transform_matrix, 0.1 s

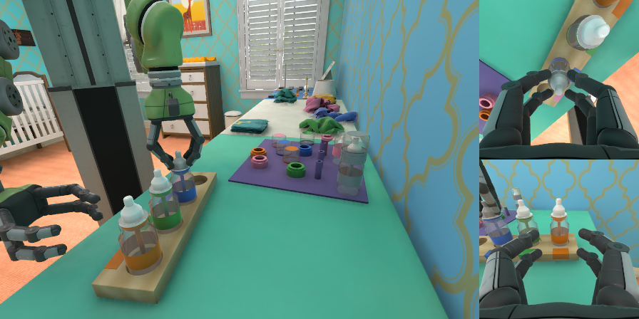R 551 19 96, 51 85 -14, 86 -52 0, 61, tips 18 -38 147, 18 38 147, -18 38 147, -18 -38 147. L 456 203 132, 1 0 -100, -5 -100 0, 23, tips 19 19 147, 18 -20 146, -18 -18 146, -18 18 146. Base. Camera 925 160 322, -85 33 -40, 38 92 -5
right matrix: 0.075 0.857 0.510 0.551 0.121 -0.516 0.848 0.019 0.990 -0.002 -0.143 0.096; gripper: 0.061; thumb: 0.018 -0.038 0.147; index: 0.018 0.038 0.147; middle: -0.018 0.038 0.147; ring: -0.018 -0.038 0.147
left matrix: 0.999 -0.051 0.012 0.456 -0.051 -0.999 -0.002 0.203 0.012 0.002 -1.000 0.132; gripper: 0.023; thumb: 0.019 0.019 0.147; index: 0.018 -0.020 0.146; middle: -0.018 -0.018 0.146; ring: -0.018 0.018 0.146
base: 0.000 0.000 0.000

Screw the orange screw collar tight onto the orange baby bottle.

right matrix: 0.075 0.857 0.511 0.552 0.121 -0.516 0.848 0.020 0.990 -0.002 -0.142 0.096; index: 0.018 0.039 0.147; middle: -0.018 0.039 0.147; ring: -0.018 -0.039 0.147
left matrix: 0.999 -0.051 0.012 0.456 -0.051 -0.999 -0.002 0.203 0.012 0.002 -1.000 0.133; gripper: 0.028; thumb: 0.019 0.022 0.147; index: 0.018 -0.021 0.147; middle: -0.018 -0.022 0.146; ring: -0.018 0.021 0.147
